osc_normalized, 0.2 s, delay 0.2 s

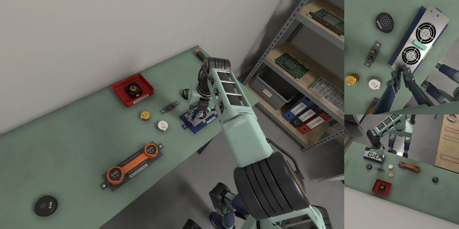R 514 -93 55, 1 0 -100, -76 -64 0, 8. Base. Camera 366 335 722, 27 -47 -84, -71 -68 15

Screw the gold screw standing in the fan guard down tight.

[0.006, 0.011, -0.003, -0.011, 0.008, 0.707, 0.67, 0.000, 0.000, 0.000]
